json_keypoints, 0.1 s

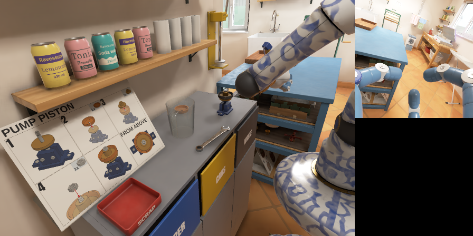R 287 -123 267, -13 -99 -7, -98 14 -15, 34, tips 0 -28 133, 20 12 133, -20 12 133. Base. Camera 106 648 485, 61 -64 -48, -75 -65 -8
{"arm": {"points": [303.4, -3.9, 275.7, 313.8, -126.5, 271.6, 260.7, -118.7, 263.3], "thumb": [0.0, -27.8, 133.4], "index": [20.5, 12.2, 132.9], "middle": [-20.5, 12.2, 132.9]}, "base": [0.0, 0.0, 0.000]}

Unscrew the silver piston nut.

{"arm": {"points": [302.8, -4.7, 275.9, 311.7, -127.1, 271.4, 261.6, -119.7, 263.6], "thumb": [0.0, -24.2, 132.9], "index": [19.8, 12.0, 132.9], "middle": [-19.8, 12.0, 132.9]}, "base": [24.2, 34.6, 0.000]}
